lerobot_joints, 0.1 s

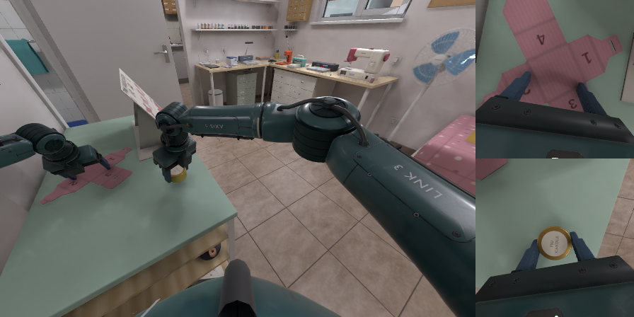R joints 98 -14 -101 60 -82 66 17, 485 195 50, 16 25 -95, 83 -55 -1, 58. L joints 91 75 -99 89 69 -64 -128, 525 521 17, 40 24 -89, 52 -85 0, 90. Torso joints 246. Base. Head 0 39. Camera 115 0 405, 78 0 -63, 0 -100 0
{"right_j1.pos": 98.1, "right_j2.pos": -13.7, "right_j3.pos": -100.6, "right_j4.pos": 60.5, "right_j5.pos": -81.7, "right_j6.pos": 66.3, "right_j7.pos": 17.5, "right_grip.pos": 53, "left_j1.pos": 91.4, "left_j2.pos": 75.1, "left_j3.pos": -98.9, "left_j4.pos": 89.0, "left_j5.pos": 69.1, "left_j6.pos": -63.6, "left_j7.pos": -128.3, "left_grip.pos": 82, "t1.pos": 246.2, "forward.pos": 0.0, "left.pos": 0.0, "turn_left.pos": 0.0, "pan.pos": -0.1, "tilt.pos": 39.0}

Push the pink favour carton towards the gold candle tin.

{"right_j1.pos": 98.1, "right_j2.pos": -13.8, "right_j3.pos": -100.6, "right_j4.pos": 60.4, "right_j5.pos": -81.7, "right_j6.pos": 66.3, "right_j7.pos": 17.5, "right_grip.pos": 46, "left_j1.pos": 91.6, "left_j2.pos": 79.5, "left_j3.pos": -97.8, "left_j4.pos": 97.9, "left_j5.pos": 73.4, "left_j6.pos": -70.7, "left_j7.pos": -126.5, "left_grip.pos": 82, "t1.pos": 246.0, "forward.pos": 0.0, "left.pos": 0.0, "turn_left.pos": 0.0, "pan.pos": 0.0, "tilt.pos": 39.0}
